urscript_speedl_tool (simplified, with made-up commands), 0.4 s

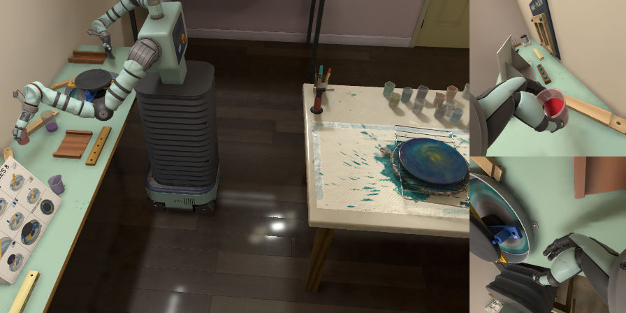R -716 1268 2111, 50 -4 -87, 4 100 -2, 37, tips 12 14 105, 18 64 105, 3 64 105. L -938 1206 1351, -41 91 5, 4 -4 100, 48, tips 12 -10 104, 17 -70 105, 3 -70 105. Base. Camera 1376, 0 71 71, 100 0 0

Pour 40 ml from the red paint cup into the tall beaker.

right: speedl(in_tool([0.000, 0.000, 0.000, 0.00, 0.00, 0.00]), a=5)
right: rq_move(137)
right: set_thumb([0.000, 0.000, 0.000])
right: set_index([0.000, 0.000, 0.000])
right: set_middle([0.000, 0.000, 0.000])
left: speedl(in_tool([0.009, 0.137, 0.009, -0.28, -0.03, 0.65]), a=5)
left: rq_move(150)
left: set_thumb([0.000, 0.000, 0.000])
left: set_index([0.000, 0.000, 0.000])
left: set_middle([0.000, 0.000, 0.000])
set_base([0.000, 0.000, 0.000])
